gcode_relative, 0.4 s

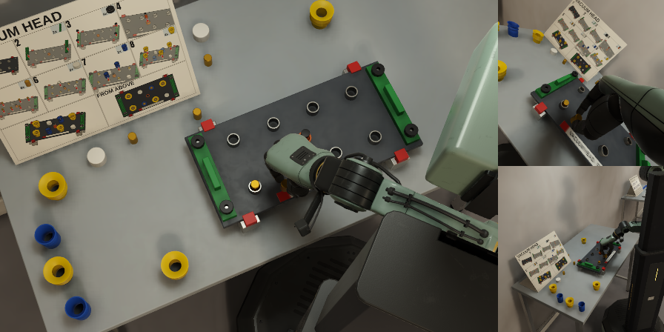R 111 262 972, -1 0 -100, 42 91 0, 5, tips 19 38 148, 21 70 150, 8 55 75, -14 52 67. Base. Camera -296 164 2245, 30 13 -94, 41 -91 1

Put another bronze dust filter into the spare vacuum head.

G91 G1 X60.8 Y-32.0 Z0.3 A-0.2 B0.2 C-16.1 S0.0
